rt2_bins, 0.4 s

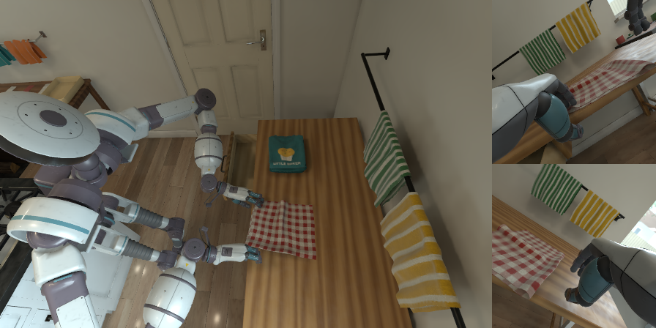R 634 -150 850, 46 1 -89, 89 0 46, 40, tips 21 28 153, 30 88 154, 6 89 154. L 616 126 780, 50 -5 -87, -86 8 -50, 55, tips 22 -26 153, 30 -98 155, 6 -105 154. Base. Camera 759 -404 1886, -15 57 -81, 99 9 -12

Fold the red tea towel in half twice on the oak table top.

0 128 128 128 128 128 128 168 128 128 128 128 128 128 128 128 128 122 122 128 125 98 136 160 128 121 129 128 126 129 128 135 129 128 128 128
